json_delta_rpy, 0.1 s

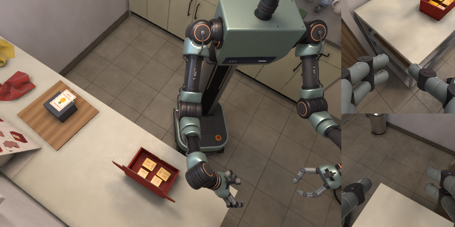R 660 -124 314, 17 73 -66, 98 -13 12, 68, tips 0 -43 146, 12 42 147, -12 42 147. L 660 129 314, 18 -74 -65, -98 -13 -12, 25, tips 0 22 145, 12 -20 147, -12 -20 147. Base. Camera 760 -461 1244, -43 10 -90, 8 99 8

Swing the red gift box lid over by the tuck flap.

{"right": {"position": {"x": 0.3, "y": -0.5, "z": -0.2}, "grip": 0.55}, "left": {"position": {"x": 0.3, "y": -0.5, "z": -0.1}}, "base": {"forward": 4.7, "left": -5.9, "turn_left": -2.6}}
